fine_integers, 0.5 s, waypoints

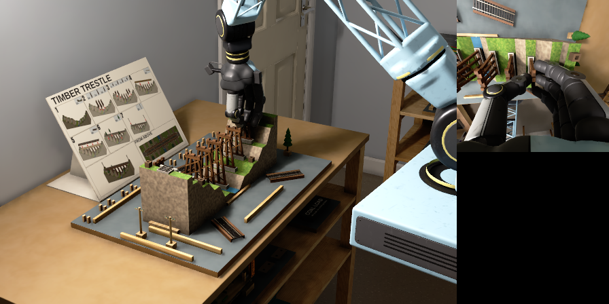R 717 -170 166, 1 -13 -99, 10 -99 13, 4, tips 0 -13 176, 30 10 178, 0 14 179, -30 9 178. Base. Camera -278 1166 834, 56 -72 -42, -79 -61 -1
71652,-17026,16620,30035,1586,-15,388,0,-1309,17618,3034,1043,17787,0,1409,17921,-3034,920,17751,0,0,0

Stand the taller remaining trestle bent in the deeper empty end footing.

71650,-17030,16580,30038,1587,-10,1735,0,-2147,17596,3034,1837,17807,0,2079,17894,-3034,1698,17754,35,0,0
